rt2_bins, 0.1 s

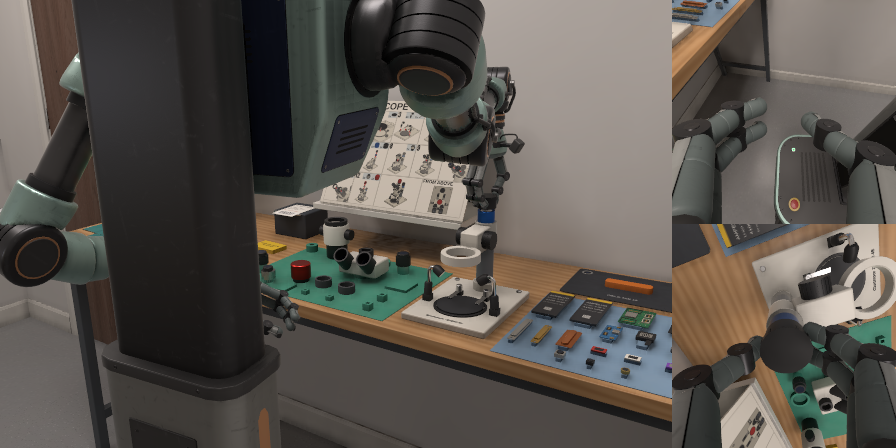R 657 -140 215, -3 -1 -100, -93 38 2, 30, tips 0 -24 145, 12 24 146, -12 23 146. L 217 92 66, 0 -88 -47, -100 0 0, 30, tips 0 24 145, 12 -23 146, -12 -23 146. Base. Camera -623 -497 532, 84 47 -27, 48 -87 -3

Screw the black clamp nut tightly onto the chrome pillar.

0 128 128 128 128 128 112 224 128 128 128 128 128 128 128 128 128 128 128 128 128 128 128 195 128 128 128 128 128 128 128 128 128 128 128 128
